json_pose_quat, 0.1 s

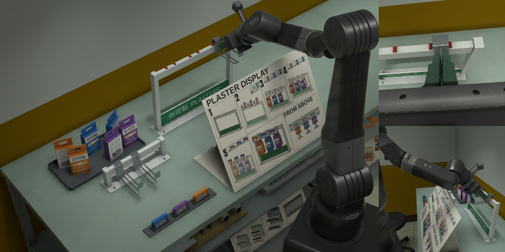R 572 -274 246, 69 -26 -68, -36 -93 0, 3. Base. Camera -143 1178 1363, 37 -64 -67, -87 -49 -2
{"arm": {"position": [0.572, -0.274, 0.246], "rotation": [0.071, 0.900, -0.166, 0.396], "gripper": 0.003}, "base": [0.000, 0.000, 0.000]}

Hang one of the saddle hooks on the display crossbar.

{"arm": {"position": [0.572, -0.274, 0.238], "rotation": [0.072, 0.900, -0.165, 0.396], "gripper": 0.000}}
